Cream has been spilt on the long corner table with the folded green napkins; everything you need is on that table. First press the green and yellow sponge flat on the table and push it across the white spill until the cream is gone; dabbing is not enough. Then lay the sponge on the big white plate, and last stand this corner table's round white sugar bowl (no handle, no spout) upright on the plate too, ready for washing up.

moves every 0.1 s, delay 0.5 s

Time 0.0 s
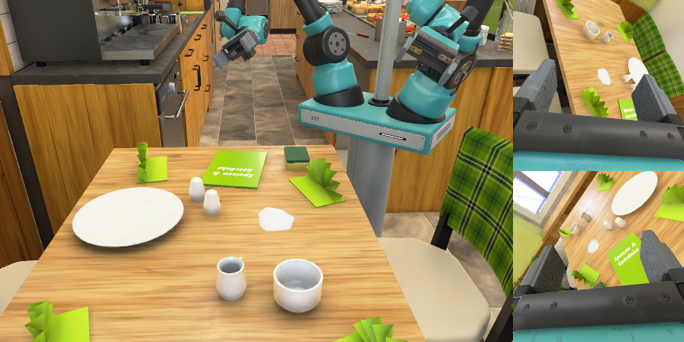C527 R483562553467520408425554539094 L592555482449529419418456536094

hold
R504500499500497498500
R509499497501492495500
R514499496503487492500
R517500496506483490500
R513502498510484491500
R506504501514487493500
R500506503517490497500
R494505501518493501500
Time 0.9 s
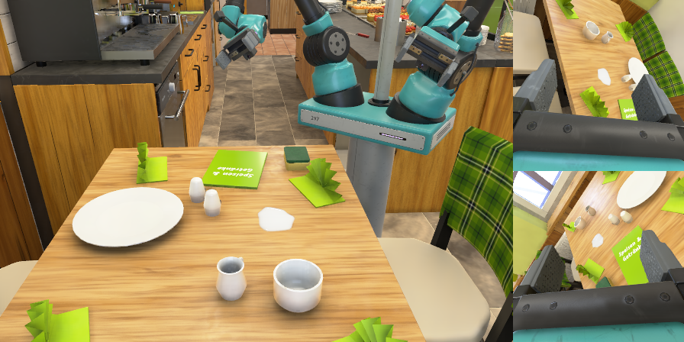C527 R486562552475522406425557533094 L592555482449529419418456536094

R494504498517496504500
R502505492515496506500
R514509488513495509500
R528519486512492511500
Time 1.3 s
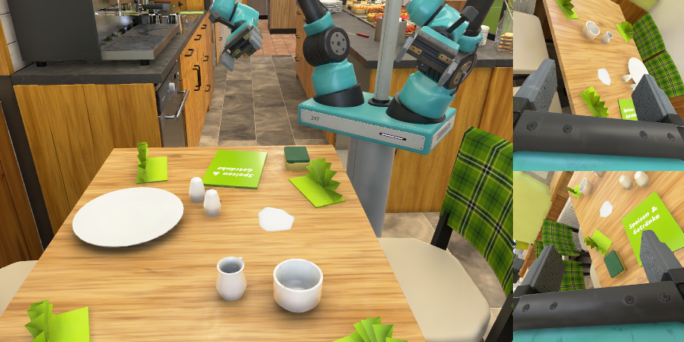C527 R490563552499539408426561527094 L592555482449529419418456536094

R536528488512490511500
R533534491511491511500
R526534492510492511500
R518530489508494512500
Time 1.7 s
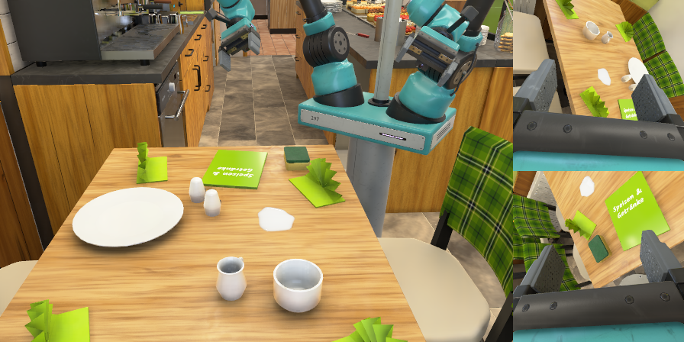C527 R489565550502559420420549534094 L592555482449529419418456536094

R516527484507494512500
R520524480505493511500
R527523478505492511500
R532528483505491511500
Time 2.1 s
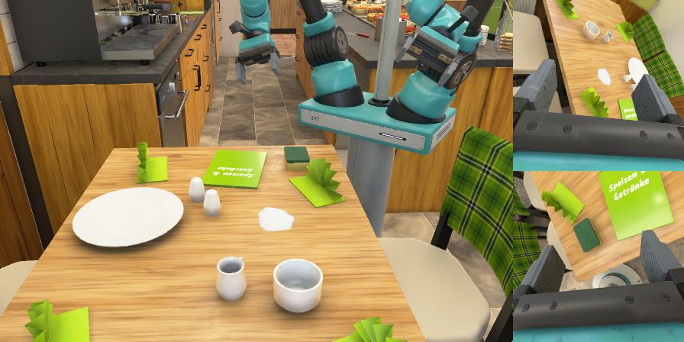C527 R503578545501572431409529529094 L592555482449529419418456536094

R529532491504490510500
R521531495501491509500
R513529495498493507500
R512524493495494503500
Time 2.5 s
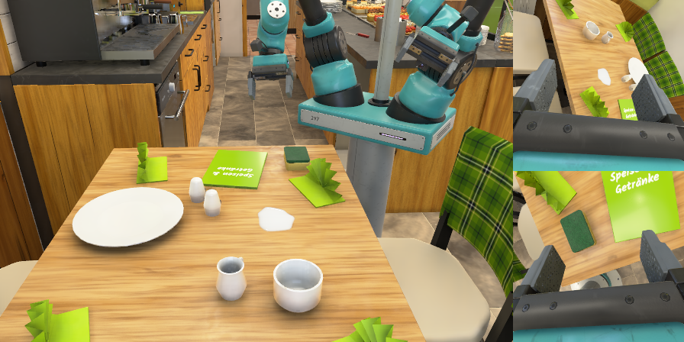C527 R511589538494578438403509521094 L592555482449529419418456536094

R513519490492494498500
R514513490492494496500
R513508493494495495500
R508504496496497496500
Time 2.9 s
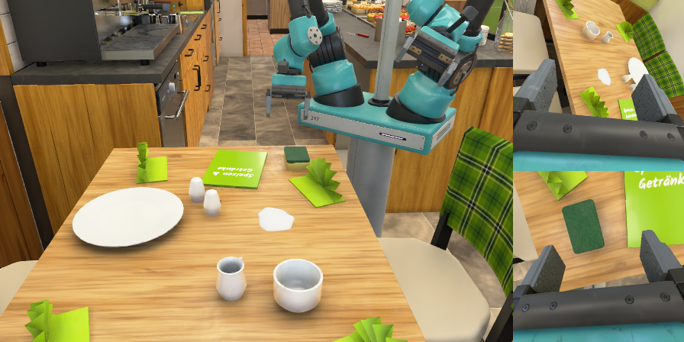C527 R522602533491579440400495507094 L592555482449529419418456536094

hold
hold
R499509493500501500500
R498519485
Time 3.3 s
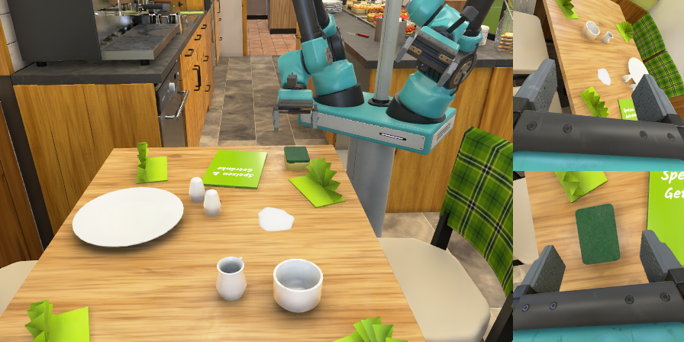C527 R528609529499573432400498498094 L592555482449529419418456536094

R498526480
R498529481500501500490
R498526485
R499521491
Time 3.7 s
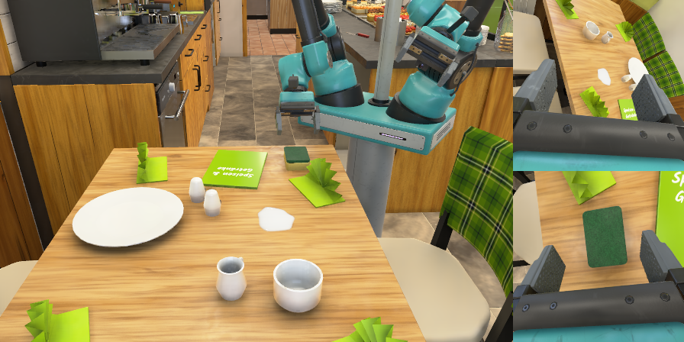C527 R529610528502571430400500497094 L592555482449529419418456536094

R500510497
R500503499
hold
R500500500500500500460
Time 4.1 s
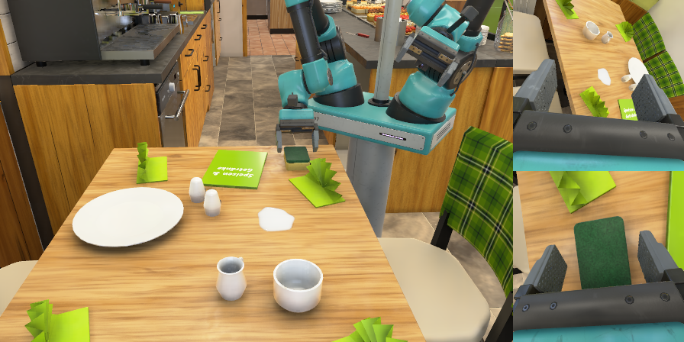C527 R529622520502571430400500498085 L592555482449529419418456536094

R500500500
hold
hold
hold
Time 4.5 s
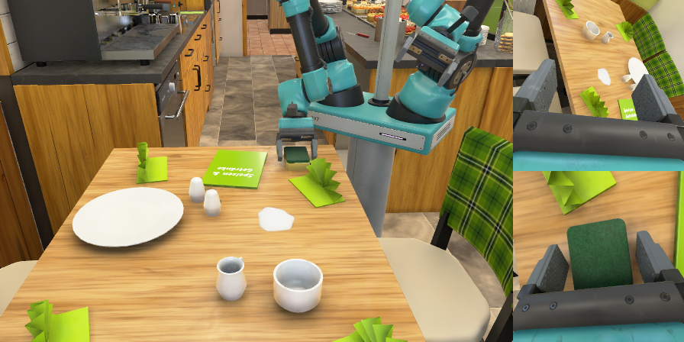C527 R528626518502571430400500498084 L592555482449529419418456536094

hold
hold
hold
hold
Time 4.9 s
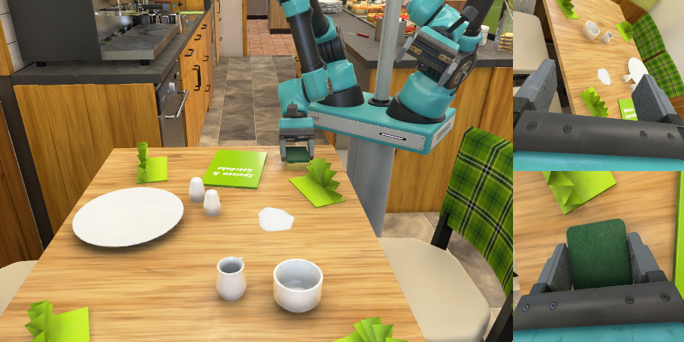C527 R528626518501571430400500498062 L592555482449529419418456536094

hold
R500490499
R499478498
R495469492500502500500
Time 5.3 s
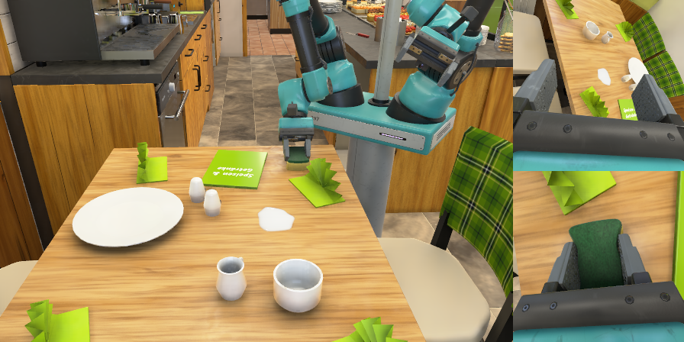C527 R528626518501571430400500498047 L592555482449529419418456536094

R491465484500504500500
R485469472500506500500
R479478461500508500500
R475488455500510500500
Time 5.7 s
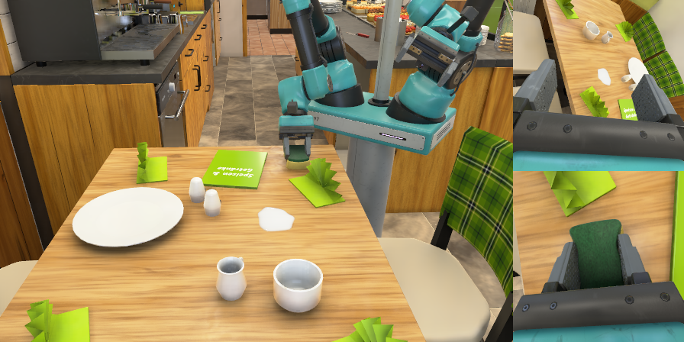C527 R528623518501571430400500498047 L592555482449529419418456536094

R474494454500510500500
R475498456500509500500
R477499459500509500500
R476502458500510500500
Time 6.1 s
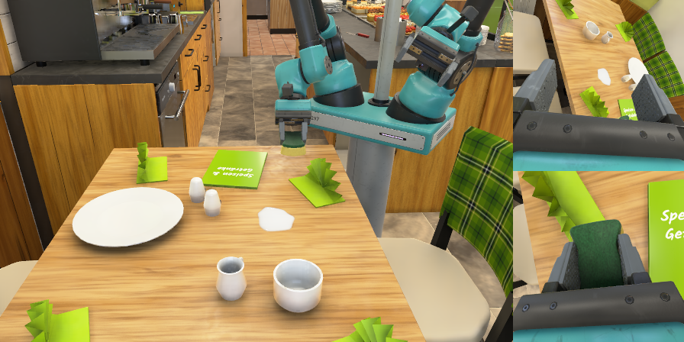C527 R523609509496571430400500505046 L592555482449529419418456536094

R475506456499510500500
R475514456499509500500
R478524462500508500500
R483531471500507500500
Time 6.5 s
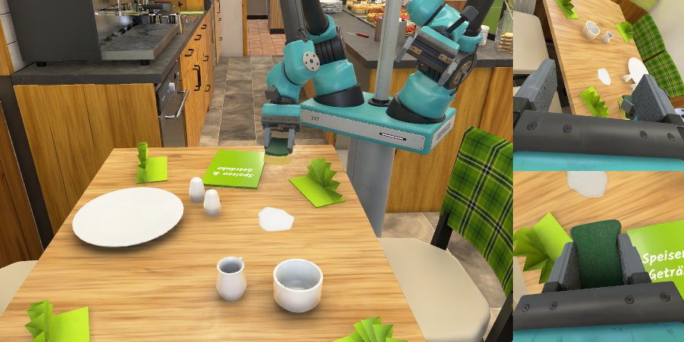C527 R512607489486571431402500520046 L592555482449529419418456536094

R490534483500504500500
R495530493
R498524498500501500500
R500513500
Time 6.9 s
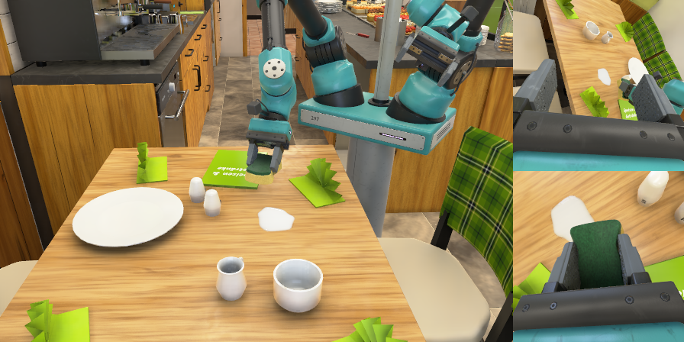C527 R501611471476571434406500534046 L592555482449529419418456536094

hold
hold
R501503500
R507503495
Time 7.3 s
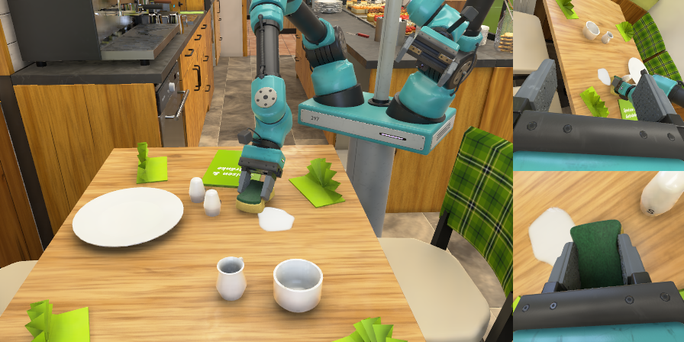C527 R497625464473571435408500539046 L592555482449529419418456536094

R513503490
R518503487
R519502486
R520502485
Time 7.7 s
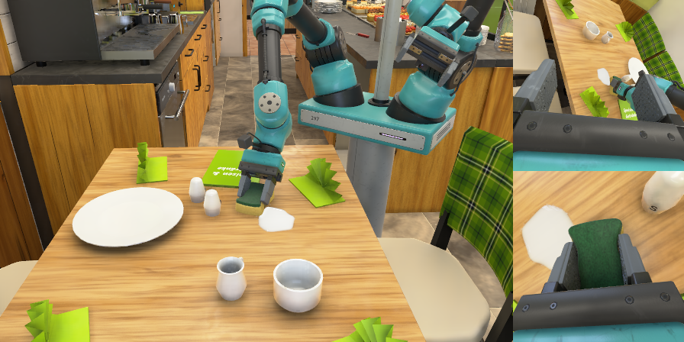C527 R497626464472571435408500539047 L592555482449529419418456536094

R519502485
R520502484
R519502484
R516502482
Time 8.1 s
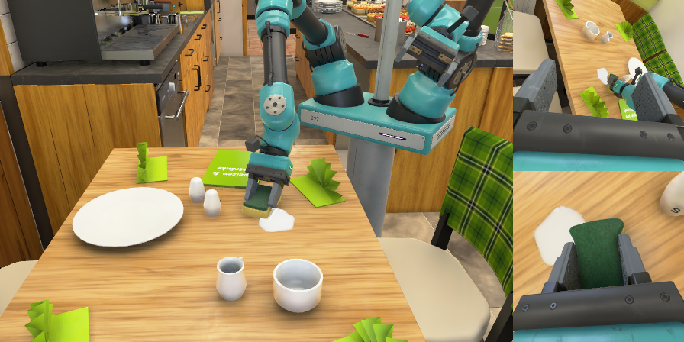C527 R502626459472571435408500540047 L592555482449529419418456536094

R512502479
R506502478
R501502478
R496502483
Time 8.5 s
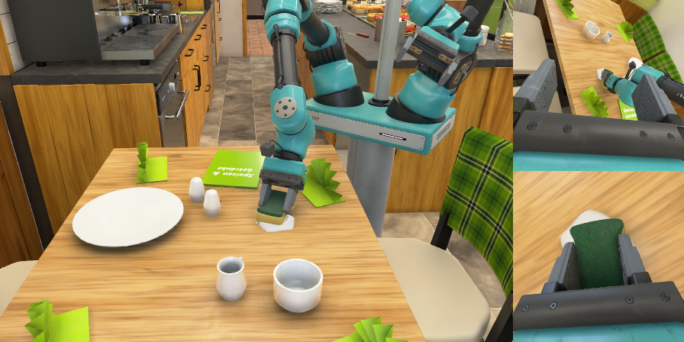C527 R510626453472571436408500540047 L592555482449529419418456536094

R491502490
R486502500
R482502509
R479502513
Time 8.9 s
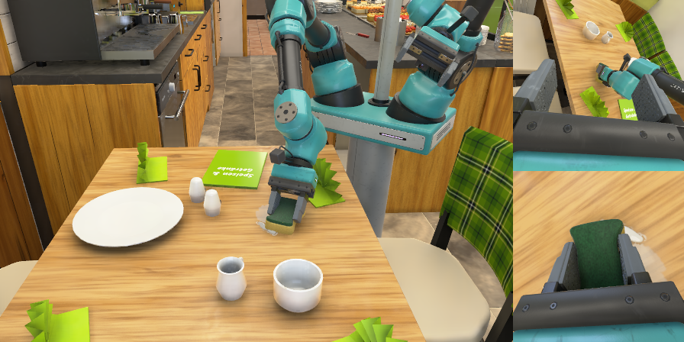C527 R514626444472571436408500540047 L592555482449529419418456536094

R479503514
R479502514
R479502514
R482503513
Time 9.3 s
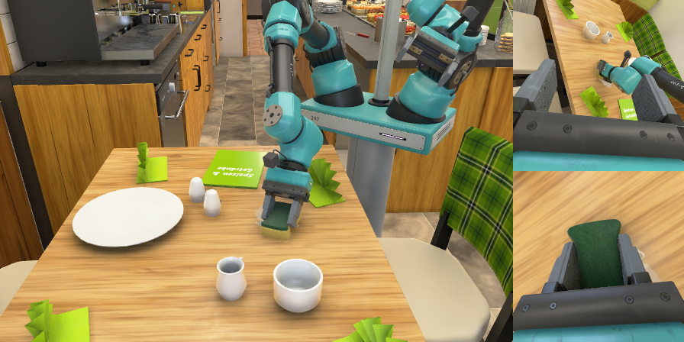C527 R509626441472571436408500539047 L592555482449529419418456536094

R485503511
R491502508
R496502504
hold
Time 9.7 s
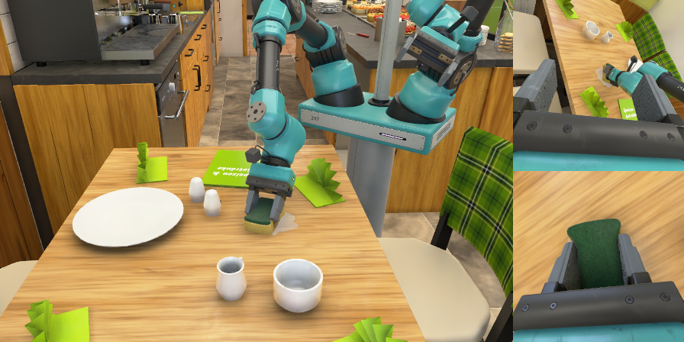C527 R500626447473571435408500539047 L592555482449529419418456536094

hold
R499492501
R498480501
R494467501
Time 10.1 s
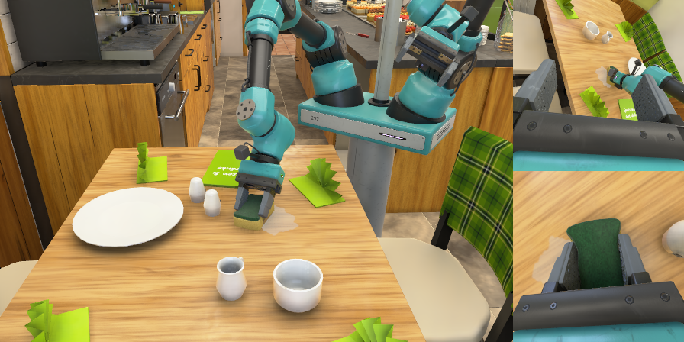C527 R496626450473571435408500539047 L592555482449529419418456536094

R489458501500500501500
R479455501500501501500
R469460502500502501500
R458471502500503502500
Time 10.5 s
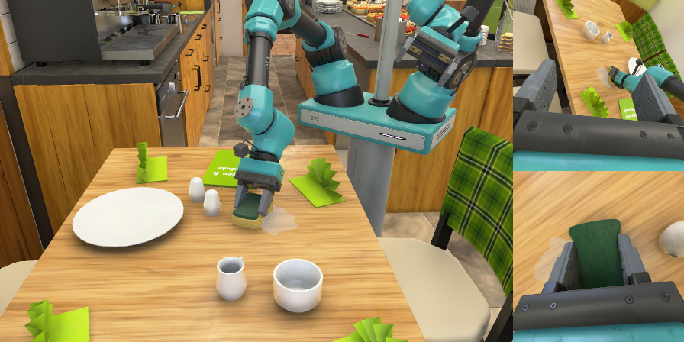C527 R495624450472571436408500539047 L592555482449529419418456536094

R453482502501503502500
R447491503501503502500
R445497504500504502500
R446501503500504502500
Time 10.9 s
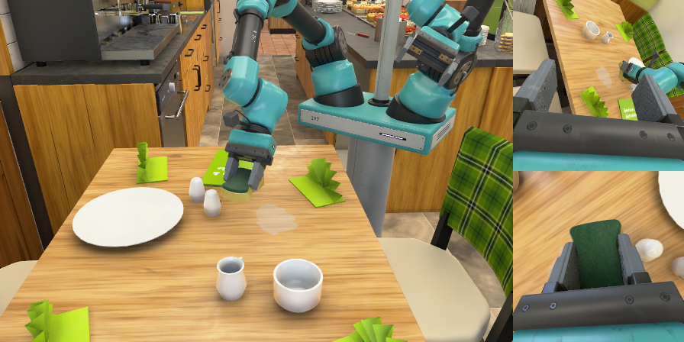C527 R488606451471571436409499541046 L592555482449529419418456536094

R446500503501504502500
R447500503501503502500
R447500503501503503500
R446503504501504503500
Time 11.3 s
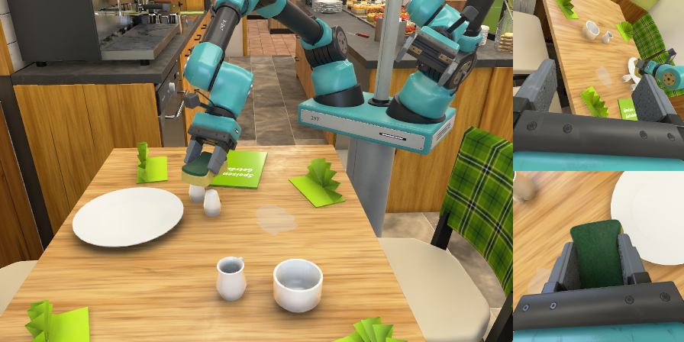C527 R467599452466571439411496545046 L592555482449529419418456536094

R449508503500504502500
R452515503500503502500
R461519502501503502500
R473518501
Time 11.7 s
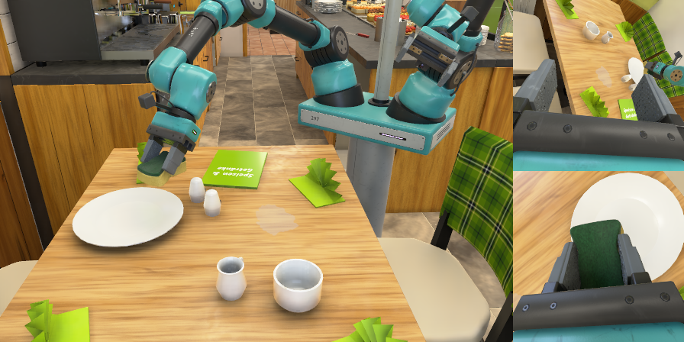C527 R444599453461571442413492549046 L592555482449529419418456536094

R484514501500501501500
R492508501
R498503500
hold
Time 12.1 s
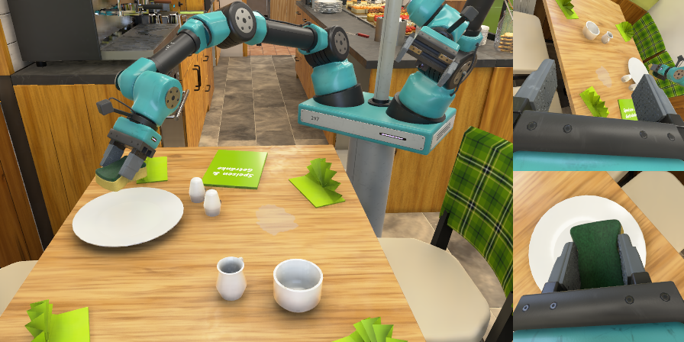C527 R422604455456571445416489553046 L592555482449529419418456536094

hold
R500508500
R500517499
R500523499
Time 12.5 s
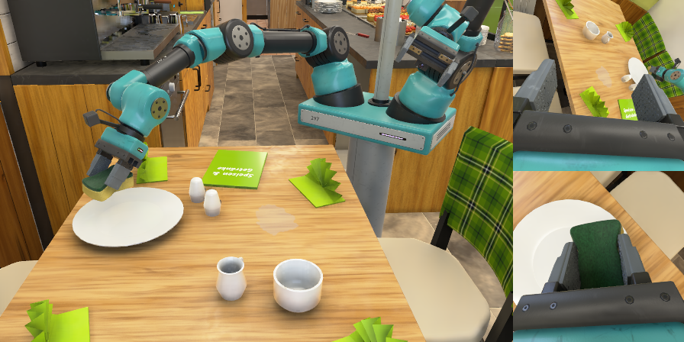C527 R416609455454571446417488555046 L592555482449529419418456536094

R500523500
R499520500
R499515499500500500530
R500509499
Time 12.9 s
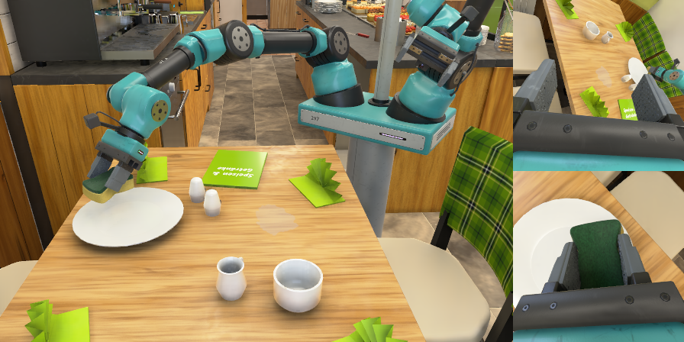C527 R416612455454571446417488555046 L592555482449529419418456536094

hold
hold
hold
hold
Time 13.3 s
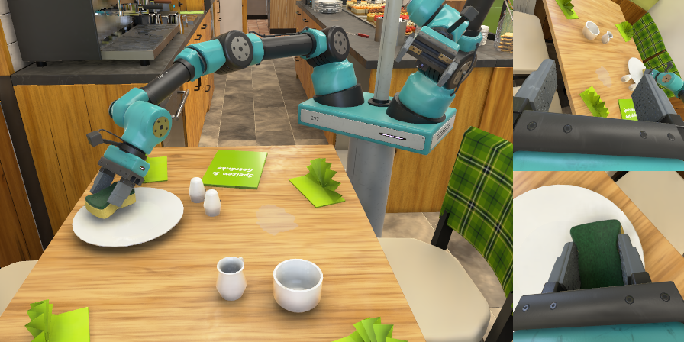C527 R415621455454571446417488555048 L592555482449529419418456536094

hold
hold
R503491503500500500508 L493505492500500499500
R505480507500500500517 L486511483500499497500
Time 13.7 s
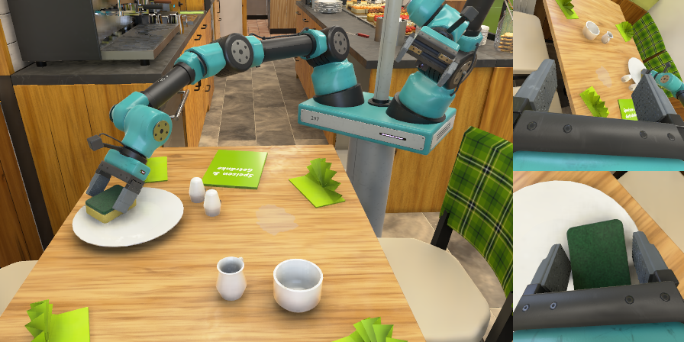C527 R415622455454571446417488555076 L592555482449529419418456536094

R507470512500501500500 L478517474500499495500
R509467518500502499507 L472521467500499494500
R511464526499502499500 L468525463500498493500
R512464533499503499500 L467525462500498493500
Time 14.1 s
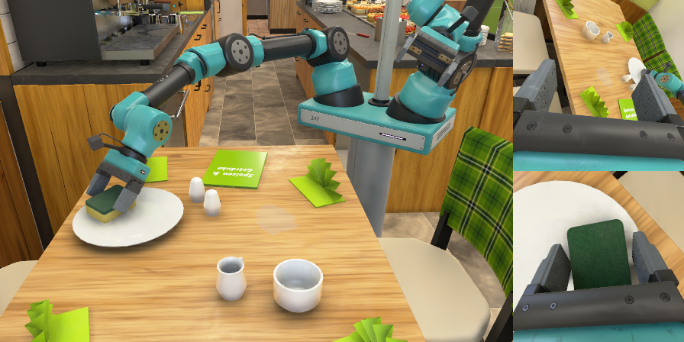C527 R416622455454571446417488555076 L592555482449529419418456536094

R512465535499503498500 L468524462500498493500
R512465536499503498500 L467525461500499493500
R512466536500504498500 L467525463501499493500
R513466535500504498500 L468524463501499493500
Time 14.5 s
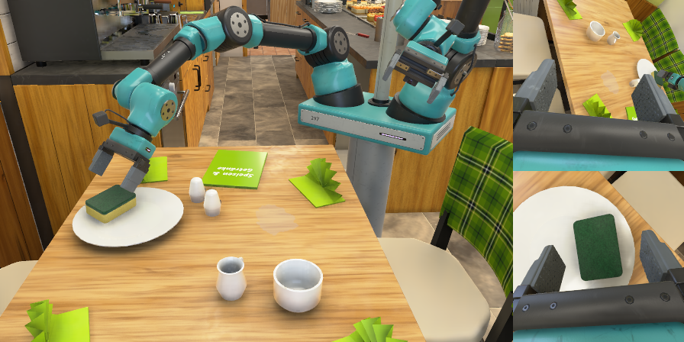C527 R419609461453570446418489556094 L581563469452533418414463535094

R512467534500503498500 L467524462500499493500
R510471530500503498500 L468524462501499493500
R507478523500502499500 L468524462501499493500
R505485516500502499500 L467524462501499494500
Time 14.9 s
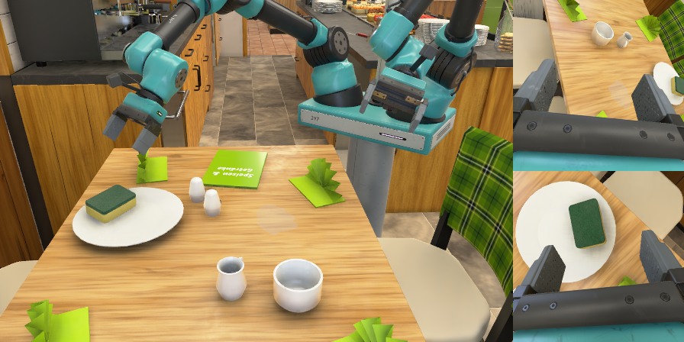C527 R425593477452570447421491560094 L567574452458538418410472533094

R502494508500501499500 L467525462501499494500
R501498502 L467524462501500493500
L467524462501500493500
L468523462501500494500
